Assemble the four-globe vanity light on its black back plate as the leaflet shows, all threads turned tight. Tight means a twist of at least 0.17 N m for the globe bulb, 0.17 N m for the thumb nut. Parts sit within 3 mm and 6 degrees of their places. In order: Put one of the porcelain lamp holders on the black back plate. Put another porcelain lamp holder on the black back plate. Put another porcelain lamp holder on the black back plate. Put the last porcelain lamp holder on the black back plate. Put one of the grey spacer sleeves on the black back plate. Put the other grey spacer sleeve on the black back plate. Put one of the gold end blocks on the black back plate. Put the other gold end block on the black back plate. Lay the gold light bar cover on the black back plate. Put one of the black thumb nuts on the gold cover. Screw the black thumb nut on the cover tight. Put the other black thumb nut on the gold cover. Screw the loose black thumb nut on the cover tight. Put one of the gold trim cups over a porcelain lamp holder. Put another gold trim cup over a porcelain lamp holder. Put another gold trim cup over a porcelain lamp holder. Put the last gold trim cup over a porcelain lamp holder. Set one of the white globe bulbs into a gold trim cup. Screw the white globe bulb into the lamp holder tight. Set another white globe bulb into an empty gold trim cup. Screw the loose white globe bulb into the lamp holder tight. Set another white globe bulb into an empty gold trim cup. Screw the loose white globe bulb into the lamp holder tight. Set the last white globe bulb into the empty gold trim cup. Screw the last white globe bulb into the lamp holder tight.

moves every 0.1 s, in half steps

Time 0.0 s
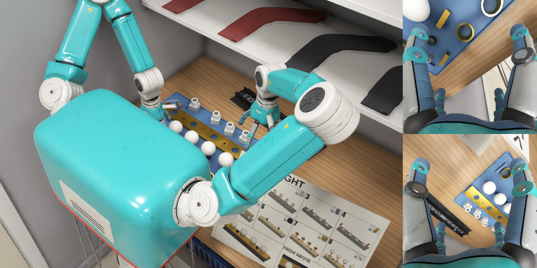C547 R547721455500600500423499564126t500427623i572500623m500572623r428500623e563638391 L464752485499600500577501436126t500573623i573500623m500427623r427500623e430647522

R499498498t500501500i499500500m500499500r501500500 L499498498
R499494498t500509500i491500500m500491500r509500500
R499486498t500512500i488500500m500488500r512500500
R501476497t500511500i489500500m500489500r511500500
R502466492t500508499i490500499m500490499r510500499
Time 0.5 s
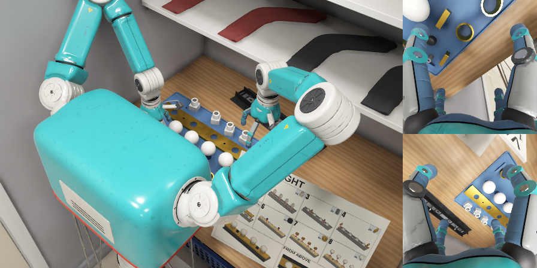C547 R548719455500600500423499564109t500439623i561500624m500561624r439500624e562637390 L464753485499600500577501436126t500573623i573500623m500427623r427500623e430647522

R508460482t500506500i490500500m500490500r510500500
R517458473t500505500i489500500m500489500r511500500
R525460459t500506500i488500500m500488500r512500500
R529466450t500507500i489500500m500489500r511500500
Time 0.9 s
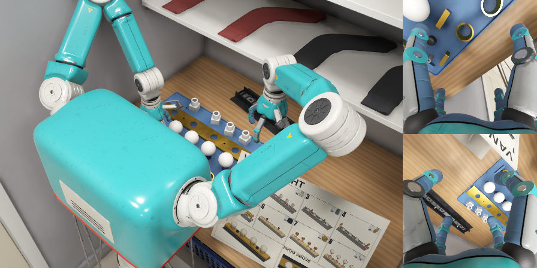C547 R551711449499600500423499564090t500446623i549500623m500549623r451500623e563637381 L464753485499600500577500436126t500573623i573500623m500427623r427500623e430647522

R533476443t500508500i489500500m500489500r511500500e525524434
R537486439t500508500i488500500m500488500r512500500e530534429
R540492435t500508500i488500500m500488500r512500500e527542428
R539496433t500508500i488500500m500488500r512500500e525548429
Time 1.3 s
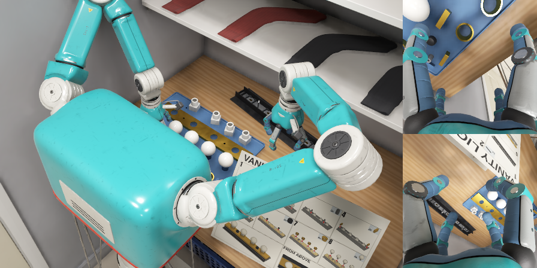C547 R559708436499600501422499563068t500455623i536500624m500536624r464500624e569644365 L464753485499600500577501436126t500573623i573500623m500427623r427500623e430647522

R538496436499502498500t500512500i492500500m500492500r508500500e520548432
R535496440t500512500i494500500m500494500r506500500e517548439
R530498447t500512500i495500500m500495500r505500500e512546448
R527498453t500504499i491500498m500491498r509500498
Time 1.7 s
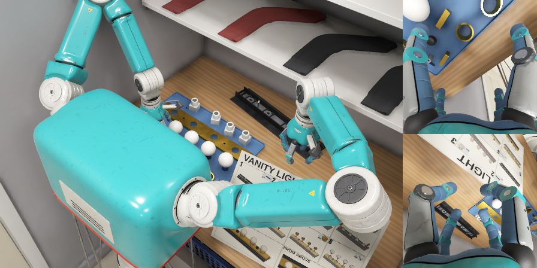C547 R567708423500600501423499564046t500469623i528500624m500528624r472500624e573654351 L464752485499600500577500436126t500573623i573500623m500427623r427500623e430647522

R519498464t500514495i477500490m500477490r523500490
R513496477t500504499i495500498m500495498r505500498
R507496487t500512497i488500495m500488495r512500495
Rt500497503i512500505m500512505r488500505
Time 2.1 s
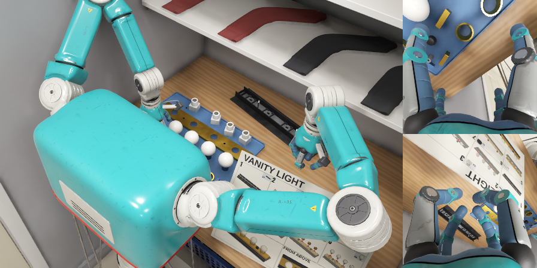C547 R570707418500600501423499563024t500478621i515500619m500515619r485500619e573659346 L464752485499600500577501436126t500573623i573500623m500427623r427500623e430647522

R499498498
Rt500494502
hold
Rt500499500
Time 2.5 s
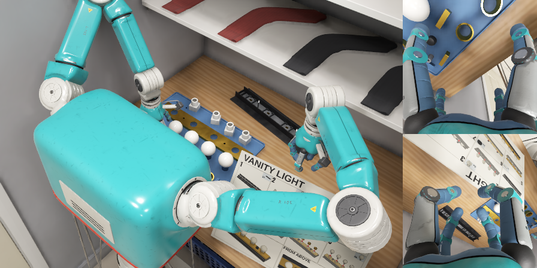C547 R570708418500600501423499563037t500474623i525500623m500525623r475500623e573659346 L464752485499600500577501436126t500573623i573500623m500427623r427500623e430647522

hold
R499496498
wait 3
L503496501500498500500
L516490500503492501500
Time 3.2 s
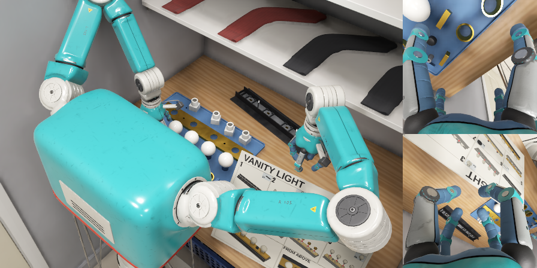C547 R570707418500600501423500563038t500474623i525500623m500525623r475500623e573659345 L465752485499600500578501437126t500573623i573500623m500427623r427500623e430647522

L537480496506482499500e523484476
R499496498 L559466491509472500500e536472457
L577454478509462500500e545468441
L589444458505454497500e550466429
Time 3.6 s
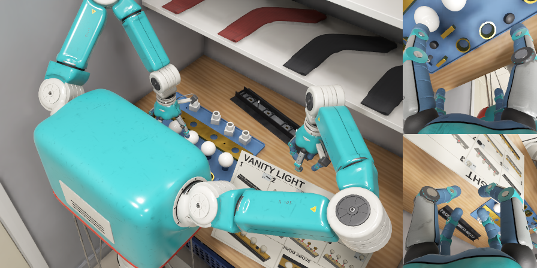C547 R570707418500600501423500563038t500474623i525500623m500525623r475500623e573659345 L479745482499600506591504458126t500573623i573500623m500427623r427500623e437642513

L592436436503450496500e551466418
L587436418500450496500e547470411
L578438400495454496500e542474406
L563444395492460498500e534480413
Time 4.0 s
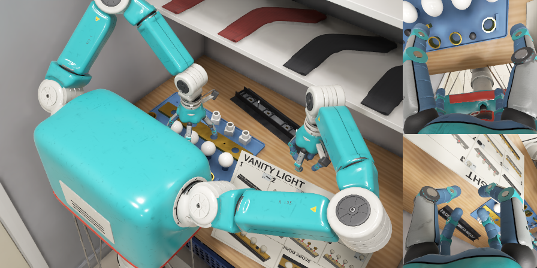C547 R570707418500600501423500563038t500474623i525500623m500525623r475500623e573659346 L497731463499600504600501492126t500573623i573500623m500427623r427500623e448635494

L546456404490466499500e527488428
L531468424491476500500e519494447
L516480450494486501500e511498466
L506490478e504500486
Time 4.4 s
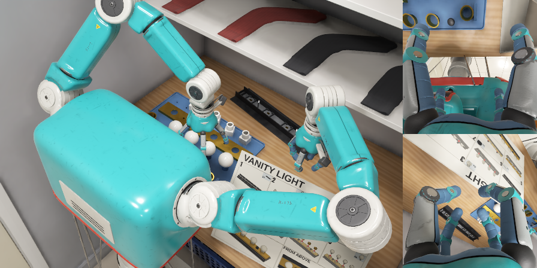C547 R570707417500600501423500563038t500474623i525500623m500525623r475500623e573659346 L503726449498600499600502508126t500573623i573500623m500427623r427500623e452633482

L500496496
L498498501499500498500
hold
hold
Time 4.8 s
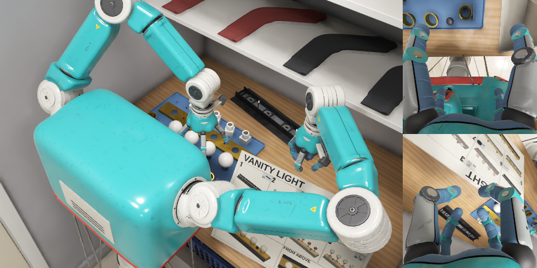C547 R570707418500600501423500563038t500474623i525500623m500525623r475500623e573659345 L503726449499600499600501509126t500573623i573500623m500427623r427500623e452633481

R500494500 L499494498e507508521
R500486500e508496502 L499486498e516518555
R498474501e511492503 L500474500e521522568
R498464501e510482501 L501464502e522518565
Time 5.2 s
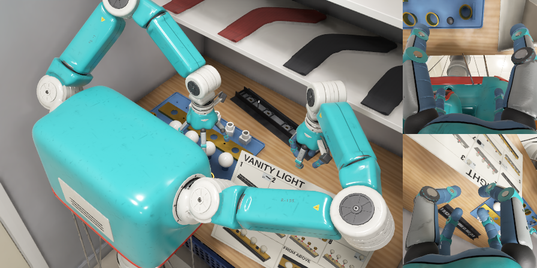C547 R570703418500600501423500563038t500474623i525500623m500525623r475500623e574658346 L504722449499600499600501508126t500573623i573500623m500427623r427500623e455636491

R499454498e508472502 L500456500e520512557
R498446496e506468503 L499448498e518508549
R499450498e505468502 L499450498e514502538
R500454500e505466502 L500452500e513496527
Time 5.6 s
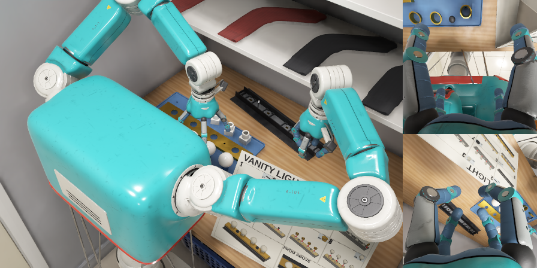C547 R570693418500600501423500563038t500474623i525500623m500525623r475500623e575651346 L504711449499600499600501508126t500573623i573500623m500427623r427500623e458638501

R500456500e504466503 L499456498e512492521
R497458499e504466503 L499460498500498500500e510488515
R497458499e504466503 L497460499e509488513
R499460498e503466501 L497460499e509486513
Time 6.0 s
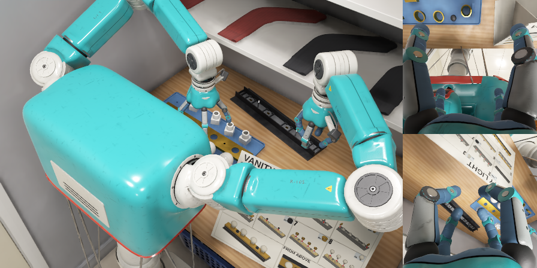C547 R570683418500600501423500563038t500474623i525500623m500525623r475500623e576644347 L504702449499600499600501509126t500573623i573500623m500427623r427500623e460635505

R499458498e504466500 L499458498e508486511
R499456498e505466502 L499456498e508486511
R499456498e504466503 L499456498e508484510
R497460499e503466501 L499460498e508484507
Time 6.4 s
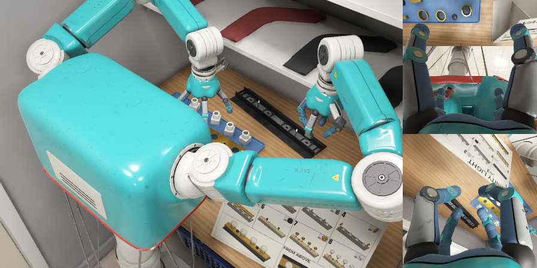C547 R570674418500600500423500564038t500474623i525500623m500525623r475500623e577636347 L504693449499600499600501509126t500573623i573500623m500427623r427500623e462632508

R497460499e504468503 L499462498e508484507
R499458498e504468503 L497458499e507484508
R500458500e504468503 L497458499e507486508
R499462498501500502500e504470503 L499462498e507486505
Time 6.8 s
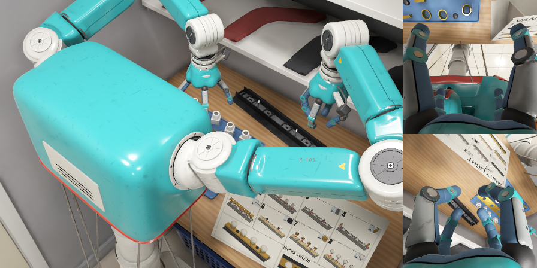C547 R570666418500600500423500563038t500474623i525500623m500525623r475500623e578629347 L503685449499600499600501508126t500573623i573500623m500427623r427500623e463628510

R499460498e505470502 L500460500e507486505
R499458498e505468502 L499458498e508488507
R497462499e506468503 L499462498e510492506
R497468499e505470502 L497470499e510494506
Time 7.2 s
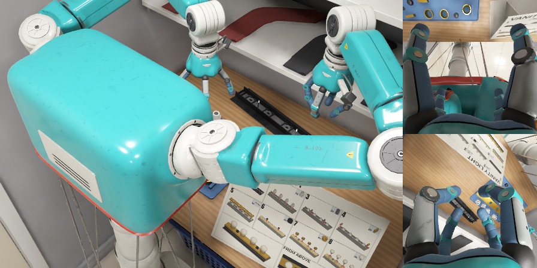C547 R570658418500600501423499563038t500474623i525500623m500525623r475500623e579622348 L504677449499600499600501508126t500573623i573500623m500427623r427500623e465626511

R499480498e505482502 L499480498e506504503
R499490498e504498503 L499490498e505514502
Le503512501
hold
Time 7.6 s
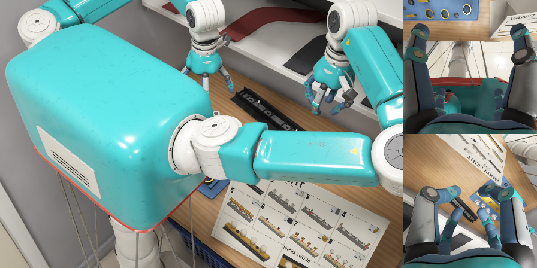C547 R570657418500600501423499563038t500474623i525500623m500525623r475500623e580620348 L504675449499600499600501508126t500573623i573500623m500427623r427500623e467627512

hold
hold
hold
B494500502
B484500506
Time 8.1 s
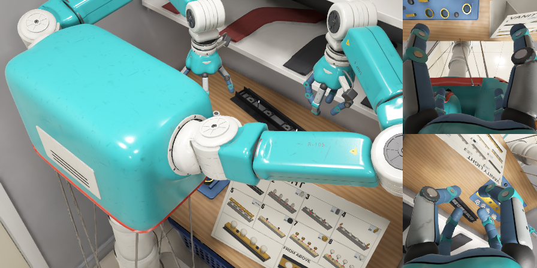C547 R570657417499600500423499563038t500474623i525500623m500525623r475500623e579620347 L503675448499600498600501508126t500573623i573500623m500427623r427500623e466627511

B474500511
B464500516
B455500520
B447500525
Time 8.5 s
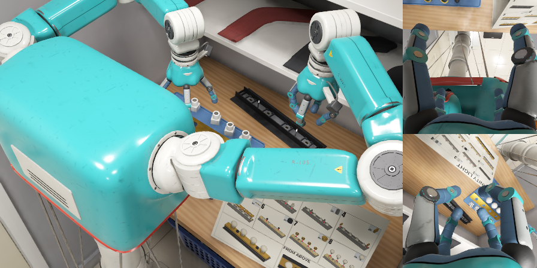C547 R558656407500600501420499560038t500474623i525500623m500525623r475500623e572620339 L491675436499600499599501512126t500573623i573500623m500427623r427500623e453627499

B441500528
B435500531
R496496495 L496496495 B433500533
B434501535
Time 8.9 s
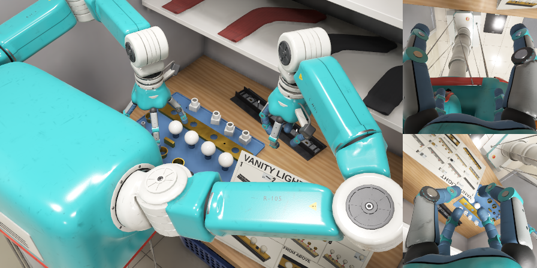C547 R542656391500600501417499555038t500474623i525500623m500525623r475500623e560620325 L472675415499600499598501518126t500573623i573500623m500427623r427500623e432627477

B436501537
B440500540
B446500539
B453500536
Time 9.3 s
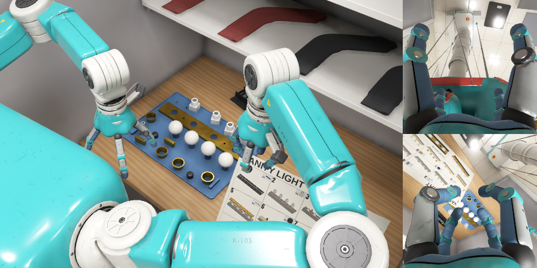C547 R527656376500600501414499550038t500474623i525500623m500525623r475500623e549620311 L456675397500600499597501524126t500573623i573500623m500427623r427500623e412627455

B462500533
B473500529
B483500524
hold
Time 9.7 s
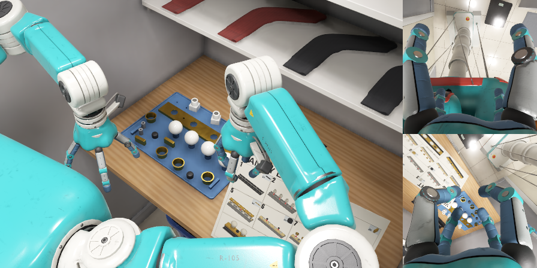C547 R520656373500600501411499546038t500474623i525500623m500525623r475500623e545620307 L449675389500600499596501529126t500573623i573500623m500427623r427500623e401627444

R504500505
hold
hold
hold
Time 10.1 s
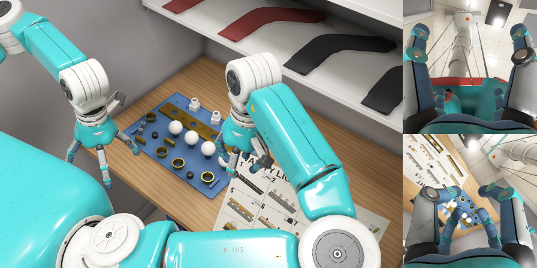C547 R521656375499600501411499545038t500474623i525500623m500525623r475500623e546620309 L449675390499600499595501530126t500573623i573500623m500427623r427500623e399627444

L496496495500500500500
hold
hold
hold
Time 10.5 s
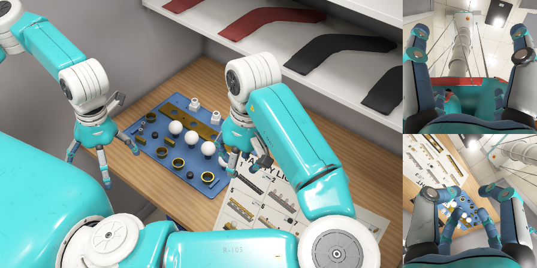C547 R521657375499600500411499545038t500474623i525500623m500525623r475500623e546620309 L449675391499600498595501530126t500573623i573500623m500427623r427500623e399627444

hold
B500500500
L499498496500502500500
L498500492501504502500e502480491
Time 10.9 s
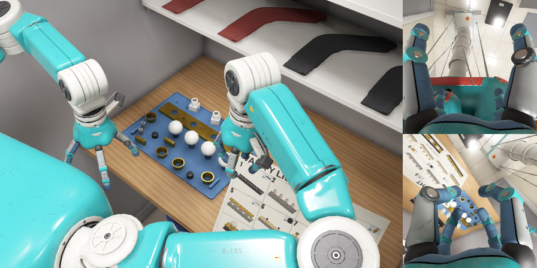C547 R521656375499600501411499545038t500474623i525500623m500525623r475500623e546620309 L449675390499600498596501529126t500573623i573500623m500427623r427500623e399627443

L494502487501508504500e500462485
L493502481502512506500e500446477
L492502479502512508500e499434469
L493502481502510506500e497422459
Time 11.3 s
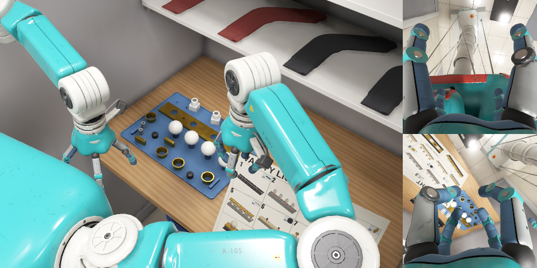C547 R521656375499600501411499545038t500474623i525500623m500525623r475500623e546620309 L447676387494600500597506522126t500573623i573500623m500427623r427500623e399616438

L494502487499508504500e491418453
L498500492501504502500e486418446
L502494499501500498500e484418438
L505490505501496496500e482424437
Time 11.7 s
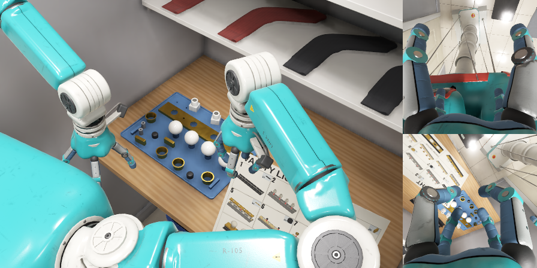C547 R521656375499600501411499545038t500474623i525500623m500525623r475500623e546620309 L447676386494600500598506520126t500573623i573500623m500427623r427500623e397598427

L505490509501494496500e480434437
L504490513501490496500e480444439
L502490516498490494500e481454447
L502490514498490494500e483464457
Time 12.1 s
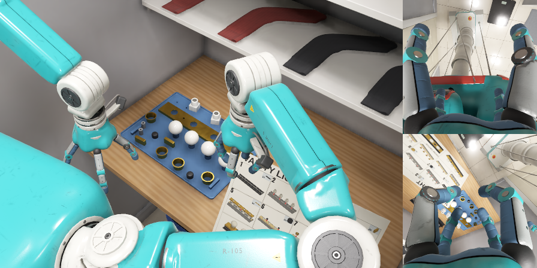C547 R521656375499600501411499545038t500474623i525500623m500525623r475500623e546620309 L449675389498600499596502527126t500573623i573500623m500427623r427500623e393585414

L501490512501492496500e489476468
L502494506501496496500e493488483
L501496502e496496495
L500498500500500500500
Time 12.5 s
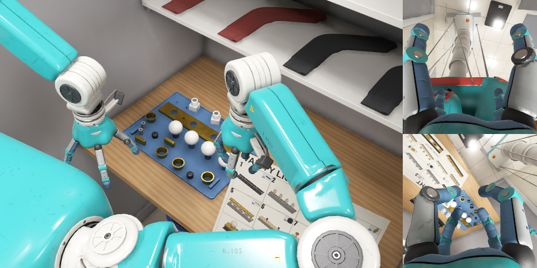C547 R521656375499600501411499545038t500474623i525500623m500525623r475500623e546620309 L449674390500600500595500530126t500573623i573500623m500427623r427500623e391582409

hold
hold
hold
hold
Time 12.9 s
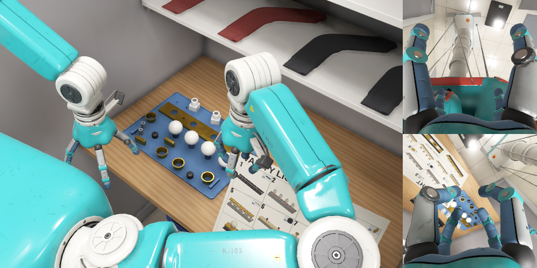C547 R521656375499600501411499545038t500474623i525500623m500525623r475500623e546620309 L449674390500600500595500530126t500573623i573500623m500427623r427500623e391582409

L498496499
L497494497
hold
L499498498
